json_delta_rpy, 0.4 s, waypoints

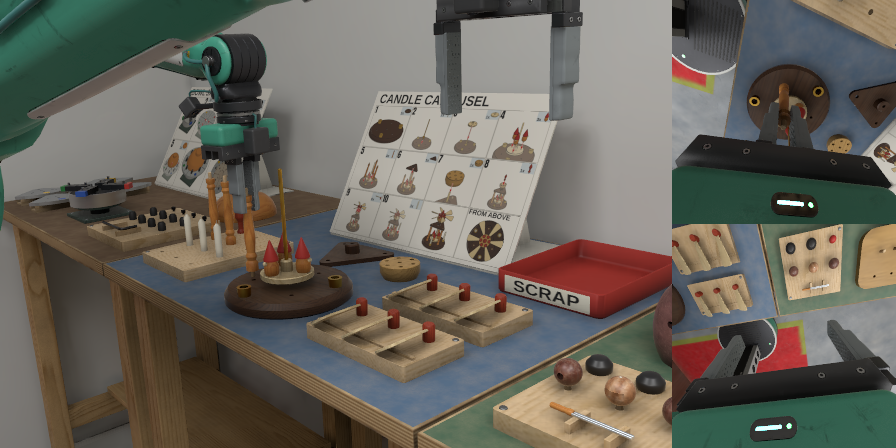R 498 -457 303, 0 0 -100, 0 -100 0, 110. L 518 33 141, 0 0 -100, 98 18 0, 15. Base. Camera -12 -865 362, 59 77 -24, 78 -62 -6

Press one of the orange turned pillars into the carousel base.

{"right": {"position": {"x": 0.3, "y": 0.1, "z": 0.0}}, "left": {"position": {"x": 0.1, "y": -0.7, "z": -10.0}, "grip": 0.00}}
